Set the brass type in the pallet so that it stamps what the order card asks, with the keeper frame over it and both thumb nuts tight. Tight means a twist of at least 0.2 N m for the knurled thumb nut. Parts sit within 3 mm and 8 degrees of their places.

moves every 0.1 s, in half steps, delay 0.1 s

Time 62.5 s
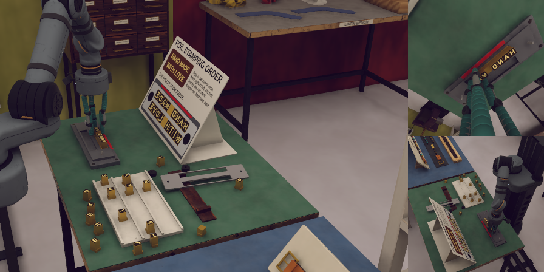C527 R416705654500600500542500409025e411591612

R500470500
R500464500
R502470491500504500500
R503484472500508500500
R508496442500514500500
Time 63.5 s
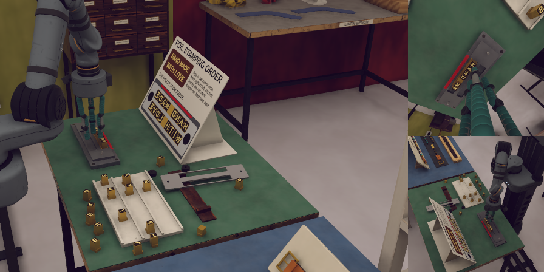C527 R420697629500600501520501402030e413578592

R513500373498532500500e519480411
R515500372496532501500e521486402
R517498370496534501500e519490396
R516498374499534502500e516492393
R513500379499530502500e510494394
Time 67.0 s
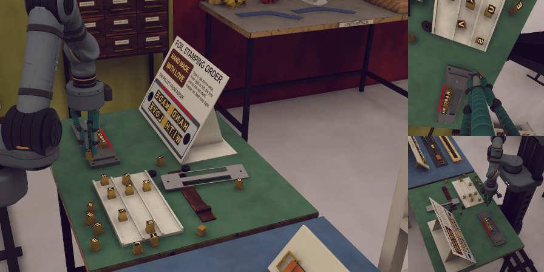C527 R423693601500600499492499400020e417579564

R481500622502470500500
R484502624502470500500
R484502624502470500500
R483500622504470499500
R486500609504474499500
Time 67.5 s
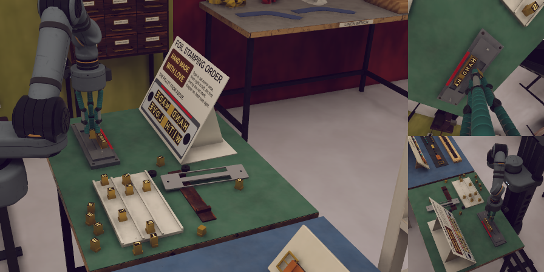C527 R417693638499600498524498403020e415589590

R488502592502478500500
R493504562502484500500
R496506534504492499500
hold
R500500500
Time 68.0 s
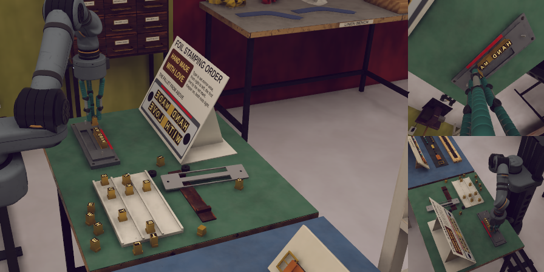C527 R414694658500600499540499409020e413597606

R502500500500500500500
hold
R500500500
hold
hold
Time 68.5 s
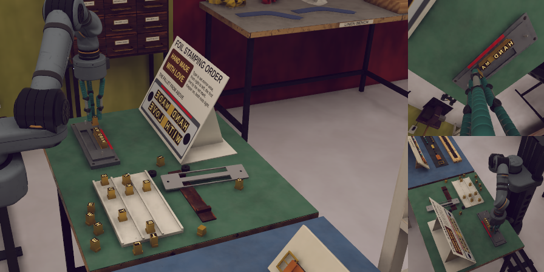C527 R414694659500600500541500409020e413597606

hold
R500502498
R501504496500498500500
R501512498
R500520498
R500524498
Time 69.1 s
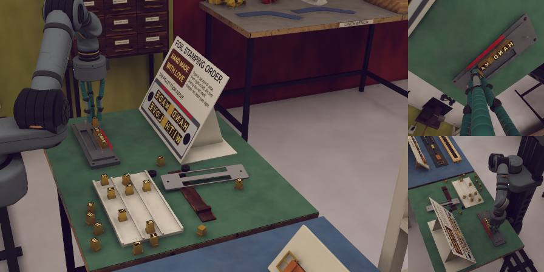C527 R414695659500600500541500409020e413597606

R500522498
R500518498
R500516498
R501512498
R501510498
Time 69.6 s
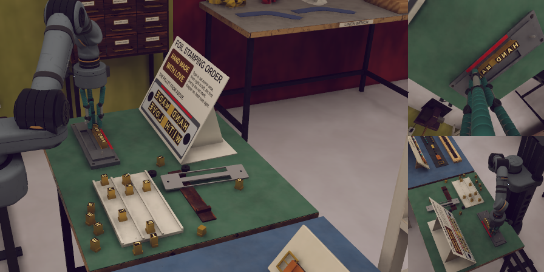C527 R414701658500600500541500409020e413600607

hold
hold
hold
hold
R501502498500500500515
R501502498500500500505
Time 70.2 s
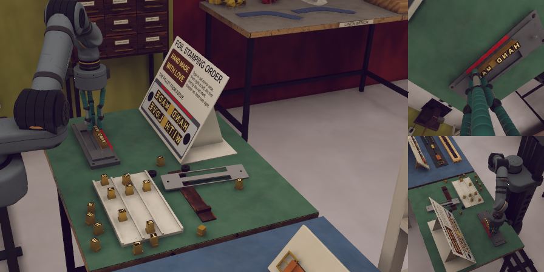C527 R414702658500600500541500409020e413600607

hold
hold
R498494500
R498482500
R502474493500502500500
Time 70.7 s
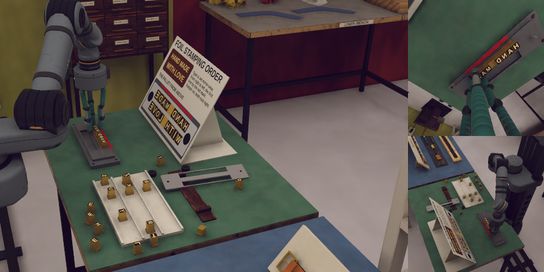C527 R414702658500600500541500409025e413600607

R505474478500506500500
R510480450500512500500
R518490415500518500500
R524496389498524500510e518464415
R524498374498528500500e517468403
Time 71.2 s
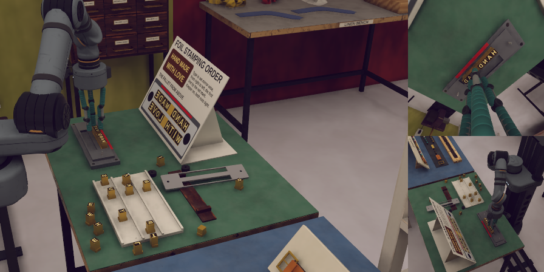C527 R417697647501600501534500406026e415593597

R525500372498528500500e514464402
R523500370499528502500
R524500372499530502500
R525498372498530500500
R525498370498528500500
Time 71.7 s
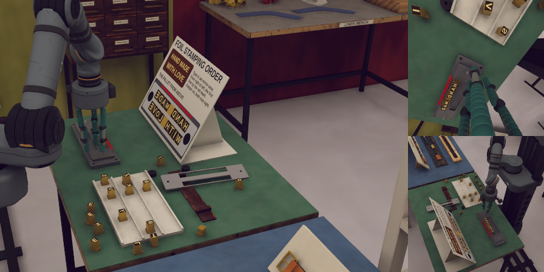C527 R425697610500600501505501400036e418583570

R525498370498528500500
R525500372496530501500
R525500372496530501500
R525500372498528500500
R525500370498528500500e491488407
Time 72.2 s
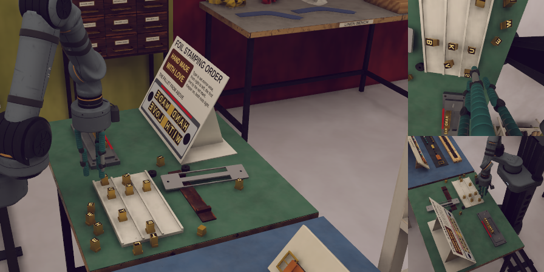C527 R432697575500600501477501403036e420576546

R525500370498528500500e482496404
R525498370498530500500e481500410
R525498370498530500500e478498413
R525500370498528500500e484498421
R525502376498526500500e491500432
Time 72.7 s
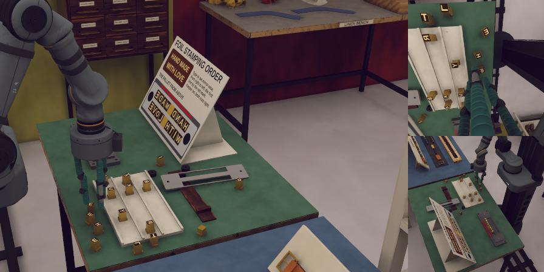C527 R438697543500600501454501411036e415574520

R523506387498526500500
R519510411498520499500
R511518446498512499500
R506518476496506499500
hold
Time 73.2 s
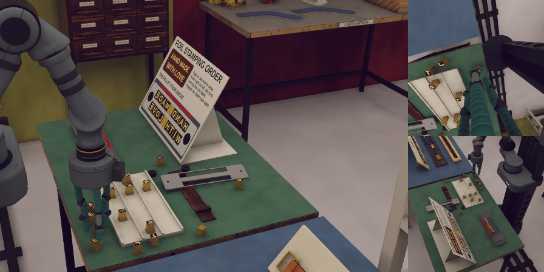C527 R443700517500600501437501422036e415575506

R502502500
hold
hold
R500504500500502500500
R500512502
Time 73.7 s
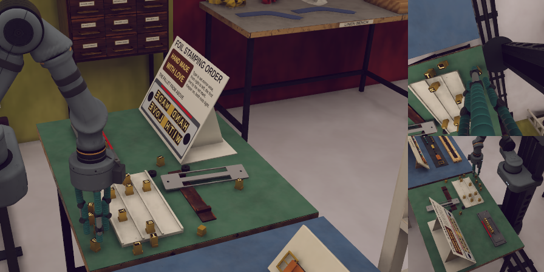C527 R444700516500600500437500422036e417576507

R499526502500502500500
R498536500500502500493
R500530500
R500518500502502500484
hold
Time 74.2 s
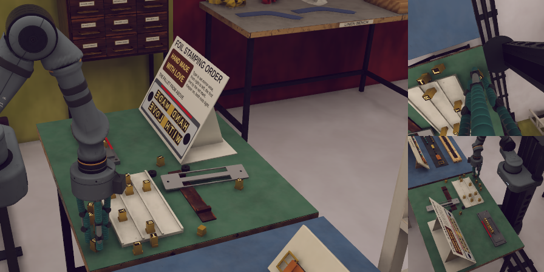C527 R444707517500600500436500424027e422579509

R500502500500500500500
hold
R500498502500500500495
R498490509500498500500
R495478522500494500500
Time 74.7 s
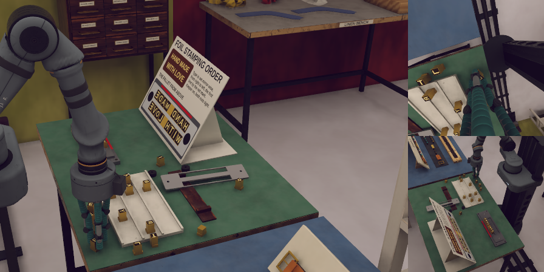C527 R444707517500600500435500424021e423580509

R490454552500488500505
R484438584500482500500
R478448609500476500500
R475470622500474502500
R476488626500472502500e499506562
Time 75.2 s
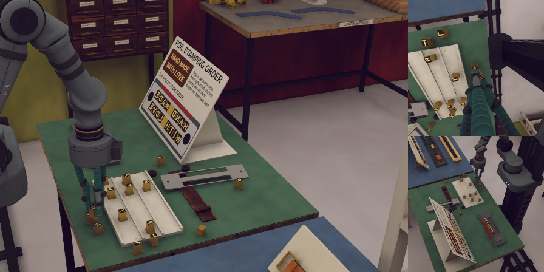C527 R439696537501600500448500415020e414573515

R474498626500472502500
R472500627502472501500
R475500628502472501500
R474502626502474501500
R474502626502472500500
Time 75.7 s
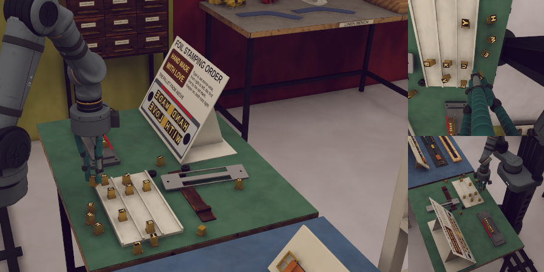C527 R432695570500600499472499404020e416576534

R474500626502472500500
R476500626502472500500
R475502624502474501500
R475502624502474500500
R475500624502472500500e497538585
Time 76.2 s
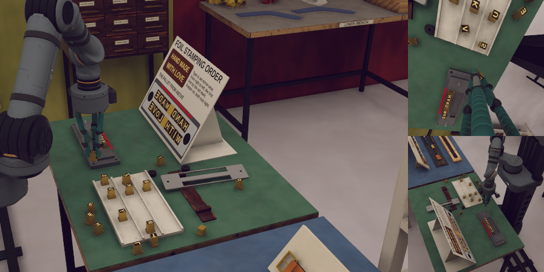C527 R425695604500600499497499400020e417583558

R474500624502472500500
R474500624502472500500
R476502626504472499500
R476502626504474499500
R477500621502474500500
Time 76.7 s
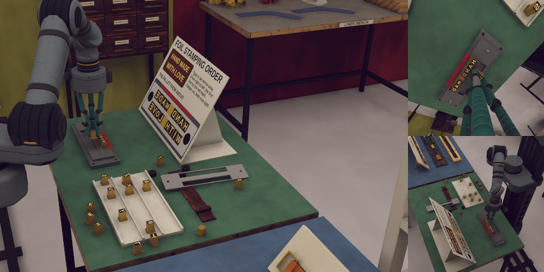C527 R418695634500600499520499402020e416593584

R478500611502476500500
R481502598502478500500
R488504565504486499500
R494504533504492499500
R501502510
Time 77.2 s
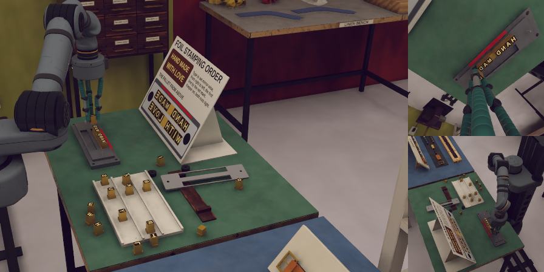C527 R412695661500600499540499408020e412603606

R500500502
hold
hold
hold
R500502498
R500506500
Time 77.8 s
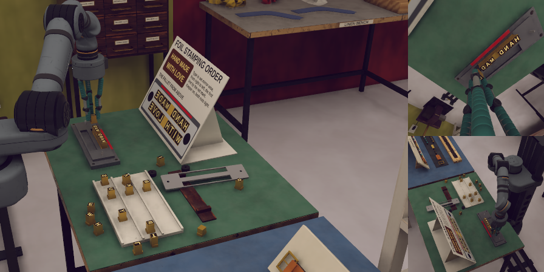C527 R412696663500600500541500409020e412603607

R501514498
R501520498
R501524498
R501522498
R501518498
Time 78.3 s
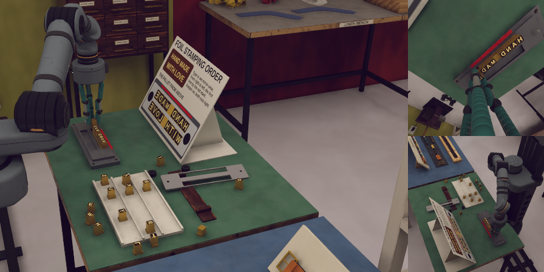C527 R413700662500600500541500409020e412605607

R500514498
R500512500
R500510500
R500506500
hold
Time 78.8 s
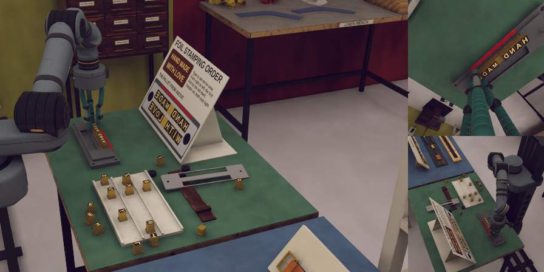C527 R413704662500600500541500409020e413607608

hold
R500502500500500500514
R500502500500500500505
hold
hold
R500494500
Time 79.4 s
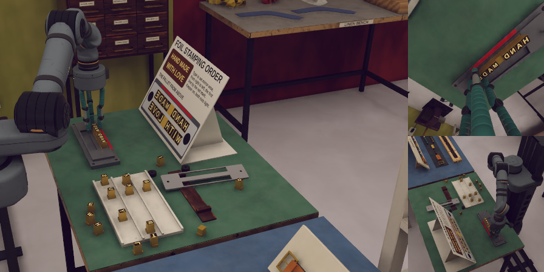C527 R413704662500600500541500409032e413608608

R500482500
R500472498
R500466494
R504470474498498500500e504482476
R509486444498494500500
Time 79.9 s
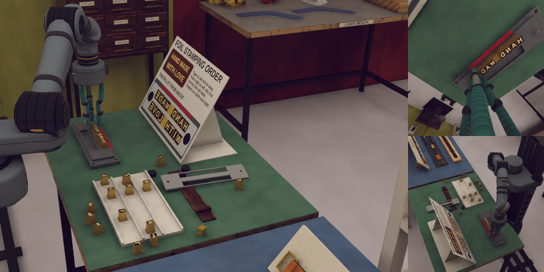C527 R413699661500600501541500409025e413604606

R515496412500492500510
R517498388500488500500
R518498376498488500500
R520498373499488502500
R519500371499486502500
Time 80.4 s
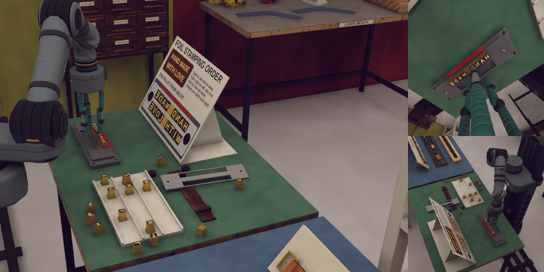C527 R417697637501600501549500413036e415595586

R519498371498486500500
R519498371496488501500
R519498371496488501500
R519500371498488500500
R519500371498486500500
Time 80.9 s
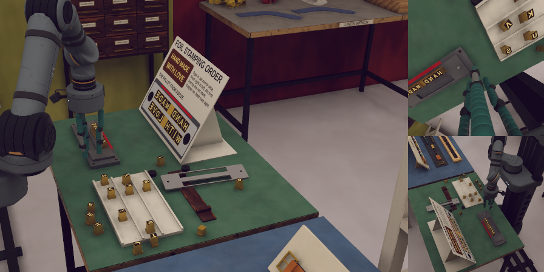C527 R422697603500600501559500419035e416583560

R519498371496486501500e495476415
R522498373496488501500
R521500371499488502500
R519500371499488502500
R519502378496488501500e490486426
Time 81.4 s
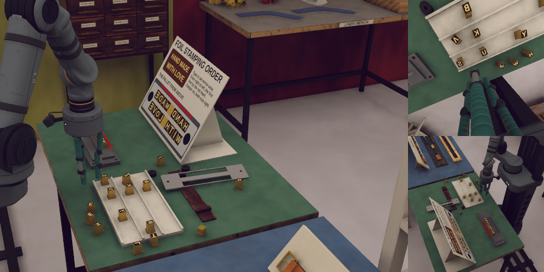C527 R428697568500600501569501427035e415576536

R517504388496488501500e483498432
R511510415498492500500e488504452
R508518449498496499500
R507518478498498499500
hold
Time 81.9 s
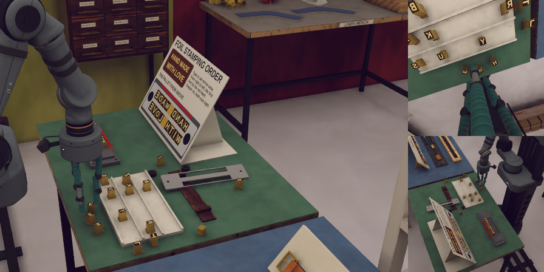C527 R432699542500600501575501433035e412575521

hold
hold
R500506500
R500514502500502500500
R498526500
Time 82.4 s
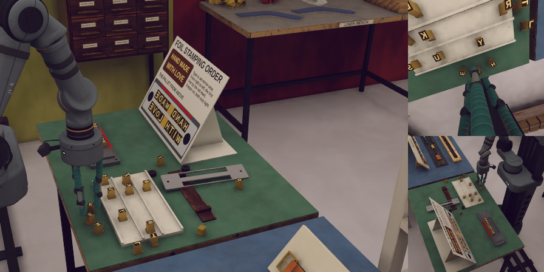C527 R432700542500600500575500434035e413575521

R498534500500502500493
R498530500
R500518500500500500484
R500508500500500500500
hold
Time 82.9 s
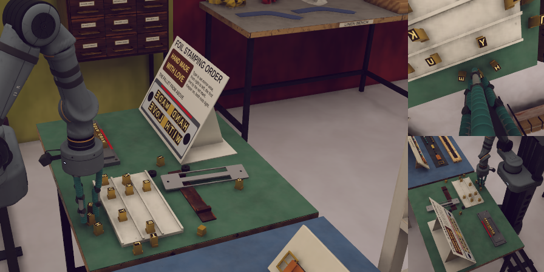C527 R432707542500600500574500433023e417579526

hold
R500500500500500500495
R499492502
R498478509
R496454532500504500505
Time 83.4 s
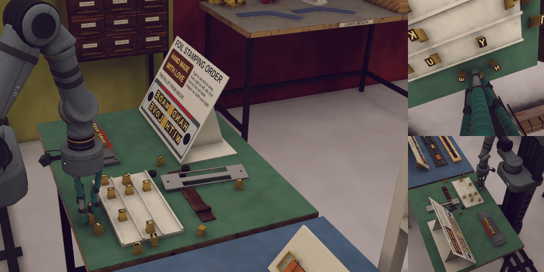C527 R432707542500600500574500432020e417579526

R492438558500508500500
R488448590500512500500
R483470614500516500500
R480490625498516500500
R481498629500516500500e505526577
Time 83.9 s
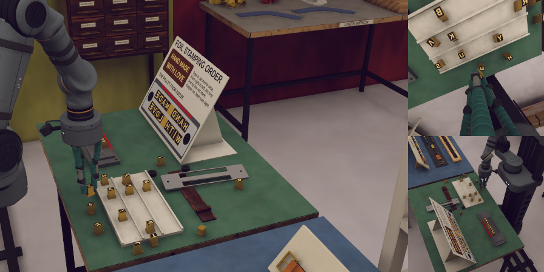C527 R429695560500600499567499426020e412575529

R480500627502516500500
R480500625504516499500
R480502627504516499500
R481502629502516500500
R481502629502516500500
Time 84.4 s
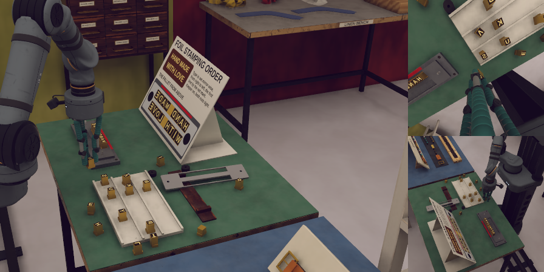C527 R424695590500600499557499418020e414583552

R482502624504516499500
R483500614504516499500
R486500598504514499500e498540566
R492504566502508500500
R496506534502504500500
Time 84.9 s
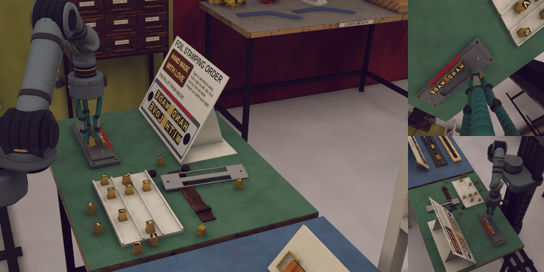C527 R418695625500600499543499410020e415593575

R499502513
R500500502
hold
hold
R500502500
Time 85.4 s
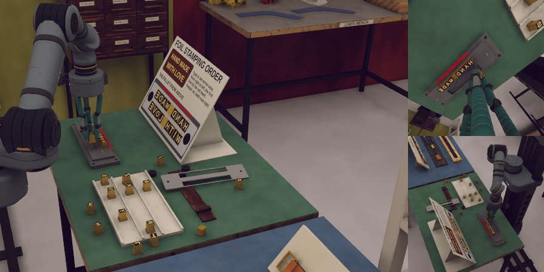C527 R417696630500600500541500409020e415595579

R502504500
R502512500
R501520498
R501524498
R501522498502500500500
